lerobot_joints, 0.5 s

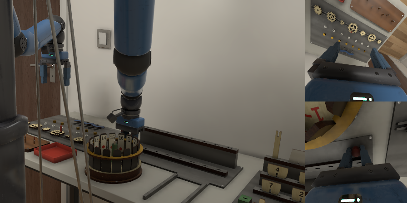R joints -21 20 51 0 -71 36, 499 -58 19, 0 0 -100, 26 97 0, 28. L joints 9 23 84 0 -107 -9, 565 297 224, 0 0 -100, 0 100 0, 94. Torso joints 845. Base. Camera -555 -462 455, 93 29 -22, 31 -95 6
{"right_j1.pos": -20.6, "right_j2.pos": 20.0, "right_j3.pos": 51.1, "right_j4.pos": 0.2, "right_j5.pos": -71.0, "right_j6.pos": 35.5, "right_grip.pos": 29, "left_j1.pos": 9.5, "left_j2.pos": 23.2, "left_j3.pos": 83.7, "left_j4.pos": 0.0, "left_j5.pos": -106.9, "left_j6.pos": -9.5, "left_grip.pos": 100, "t1.pos": 845.0, "forward.pos": 0.0, "left.pos": 0.0, "turn_left.pos": 0.0}

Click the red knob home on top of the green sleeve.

{"right_j1.pos": -20.6, "right_j2.pos": 19.1, "right_j3.pos": 54.0, "right_j4.pos": 0.2, "right_j5.pos": -73.0, "right_j6.pos": 35.6, "right_grip.pos": 0, "left_j1.pos": 9.5, "left_j2.pos": 23.2, "left_j3.pos": 83.8, "left_j4.pos": 0.0, "left_j5.pos": -107.0, "left_j6.pos": -9.5, "left_grip.pos": 100, "t1.pos": 845.0, "forward.pos": -0.1, "left.pos": -0.1, "turn_left.pos": 0.0}
